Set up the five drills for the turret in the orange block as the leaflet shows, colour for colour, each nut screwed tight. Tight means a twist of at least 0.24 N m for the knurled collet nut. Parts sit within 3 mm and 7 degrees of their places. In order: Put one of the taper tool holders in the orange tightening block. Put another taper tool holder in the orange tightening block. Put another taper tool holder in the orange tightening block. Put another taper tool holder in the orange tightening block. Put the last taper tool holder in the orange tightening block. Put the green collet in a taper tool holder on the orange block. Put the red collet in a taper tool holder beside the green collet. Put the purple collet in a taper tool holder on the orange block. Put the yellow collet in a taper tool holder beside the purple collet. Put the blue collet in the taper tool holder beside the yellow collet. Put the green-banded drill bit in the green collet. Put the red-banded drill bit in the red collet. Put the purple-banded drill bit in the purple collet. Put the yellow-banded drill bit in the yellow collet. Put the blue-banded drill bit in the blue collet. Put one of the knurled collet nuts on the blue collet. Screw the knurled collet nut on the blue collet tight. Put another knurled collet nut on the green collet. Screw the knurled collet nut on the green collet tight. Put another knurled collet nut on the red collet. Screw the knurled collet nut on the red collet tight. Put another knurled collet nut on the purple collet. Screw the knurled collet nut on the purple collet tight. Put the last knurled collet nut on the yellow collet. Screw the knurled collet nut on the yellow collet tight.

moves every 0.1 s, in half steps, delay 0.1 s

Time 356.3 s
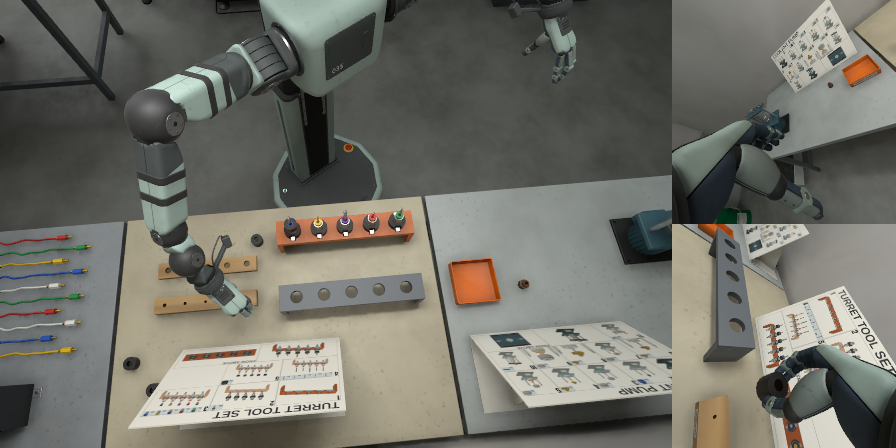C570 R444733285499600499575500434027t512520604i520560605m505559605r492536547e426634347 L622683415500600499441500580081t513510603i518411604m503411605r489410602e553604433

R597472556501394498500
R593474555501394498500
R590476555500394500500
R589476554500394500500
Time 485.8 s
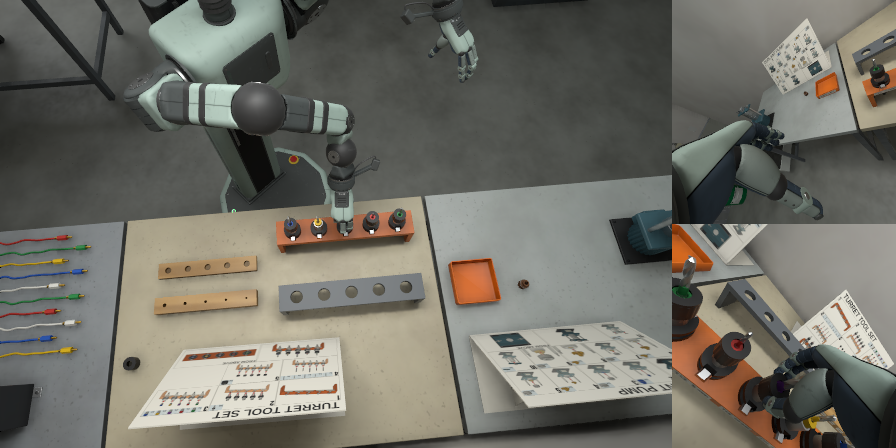C570 R506735337501600500493500400026t512519604i520558606m505559605r492536547e466639354 L567683415500600499430500571081t513510603i518411604m503411605r489410602e494604424

R497498503500506500500
hold
hold
R497498503500504500500t501509499i499495499m500496499
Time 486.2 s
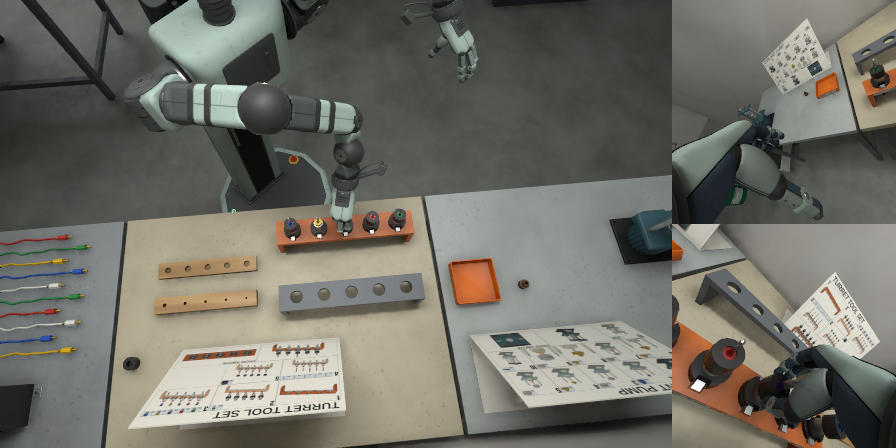C570 R506735337501600500482500402026t512519604i520558606m505559605r492536547e468641355 L566683415500600499430500572081t513510603i518411604m503411605r489410602e494604424

R497498503500508500500t500499500i500499500m500499500
R499498502502502501500i500501500m500501500
R496500502502494501500
R496500502501488498500t500499500i500501500m500500499
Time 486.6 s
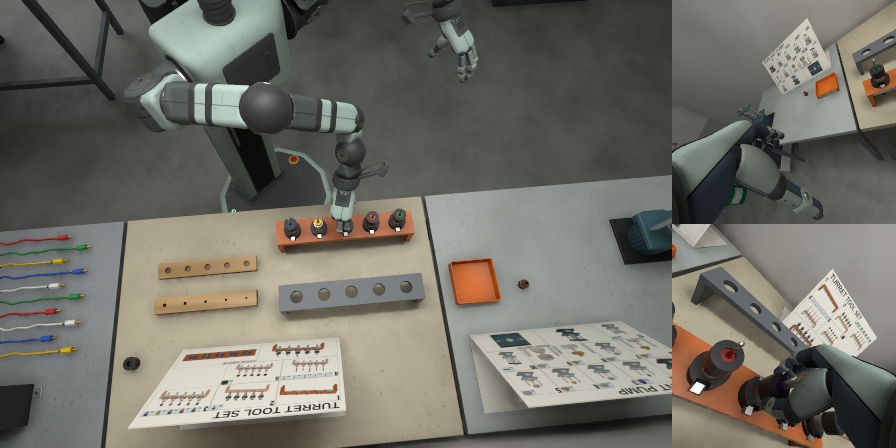C570 R506735337500600500479500402030t512518604i520559606m505560606r492536547e468641356 L566683415500600499430500571081t513510603i518411604m503411605r489410602e494604424

R497498500501482498500m500501500
R497498500500466500500t500496500i499504500m500504500
R497500500500446500500t500497500m500504500
R497500500500422500500
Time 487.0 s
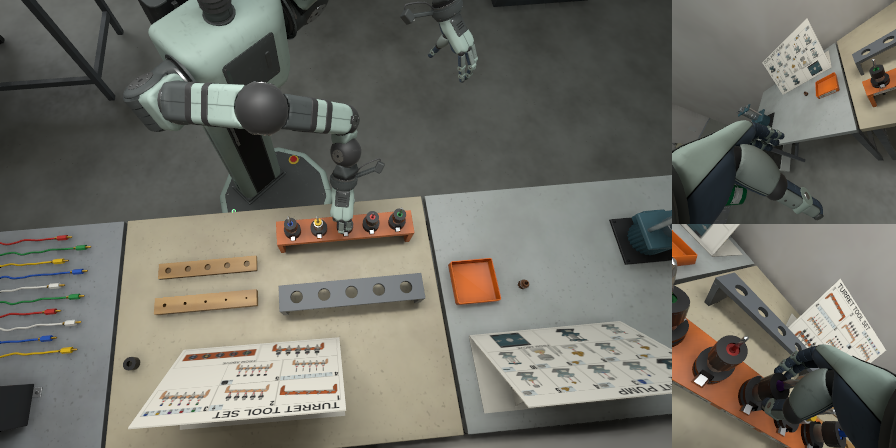C570 R506735337500600500493500400033t512517604i520561606m505562606r492536547e466639354 L566683415500600499430500571081t513510603i518411604m503411605r489410602e494604424

R497498500501404498500m500501500r500499504
R494498500501396498500t501500500m500499500e441460449
R494498500501396498500i500500499r500499504
R494498500501400498500r500499505
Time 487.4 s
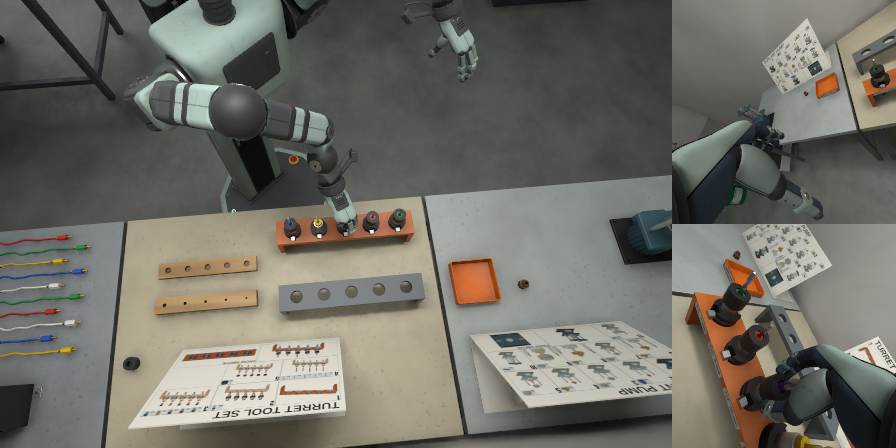C570 R506735337500600500555500416037t512515604i520564606m505565605r492535550e457631346 L566683415500600499430500571081t513510603i518411604m503411605r489410602e494604424

R497498500501402498500
R498498499500402497500r500499503
R498498499501400498500
R498498499501398498500r500500501
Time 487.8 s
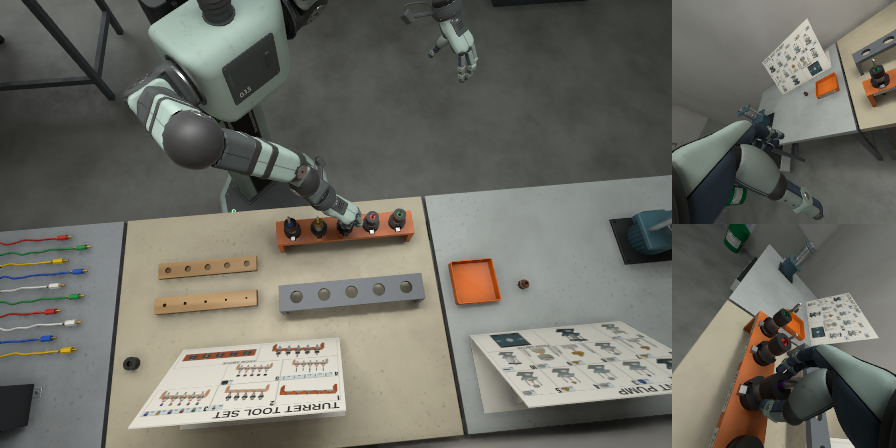C570 R506735337500600499596500471037t513515604i520564605m505564605r492534554e442630331 L566683415500600499430500571081t513510603i518411604m503411605r489410602e494604424

R498498499501394498500
R497500500500394500500
R497500500500394500500
R499500502500394500500
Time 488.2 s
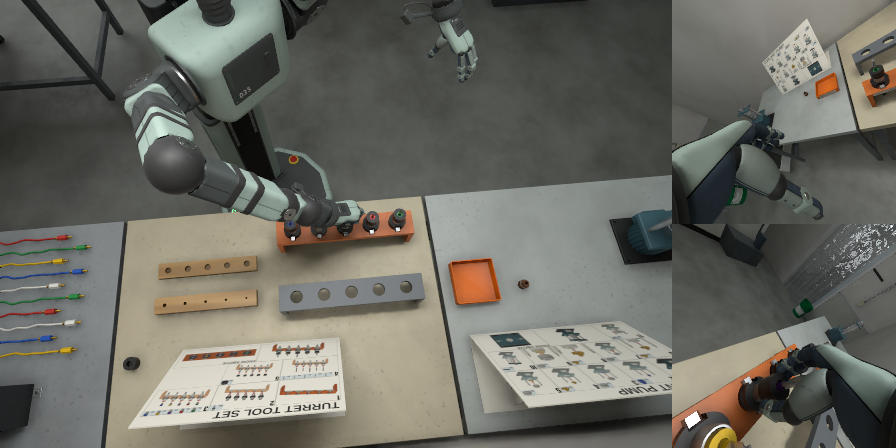C570 R505735337500600499590500543037t513515604i520564605m505564605r492534555e436634324 L566683415500600499430500571081t513510603i518411604m503411605r489410602e494604424

R498498499501394498500
R497498500500394500500
R497500500500394500500
R499500502500408500500
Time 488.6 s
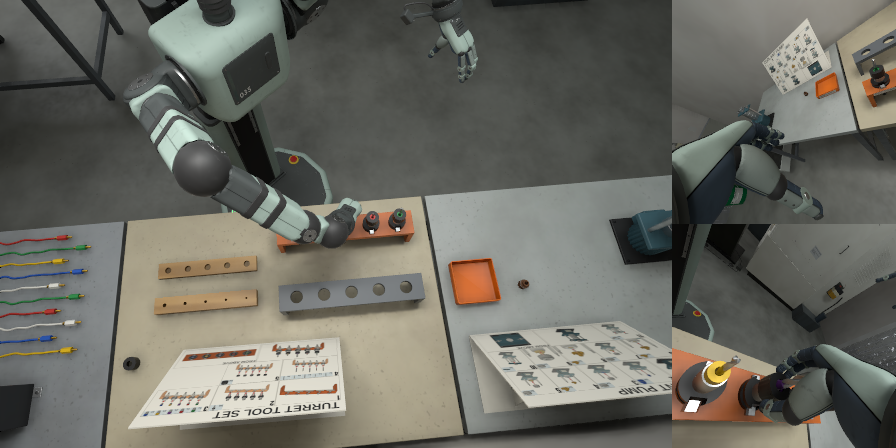C570 R505735337501600499535500594037t513515604i520564605m505564605r492534555e446641327 L566683415500600500430500571081t513510603i518411604m503411605r489410602e494604424

R499498502500426500500
R496498502500452500500
hold
R496500502499496502500
